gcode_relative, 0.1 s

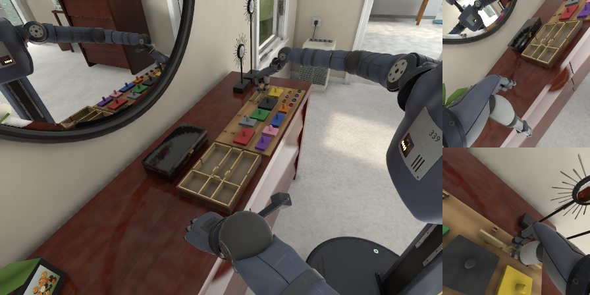R 497 -717 823, 2 -1 -100, 95 -31 2, 1, tips 15 39 125, 24 55 126, 6 55 125, -10 40 61, -21 40 55. L 539 225 951, 0 0 -100, -77 64 0, 96, tips 15 12 123, 21 -106 124, 4 -106 125, -13 -107 122, -28 -104 102. Base. Camera 443 475 1461, 19 -73 -65, -98 -18 -9

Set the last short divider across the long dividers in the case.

T1 G91 G1 X0.1 Y0.0 Z4.8 A0.0 B0.0 C0.0 S0.0
T1 M100 (little) -0.1 0.6 -1.0
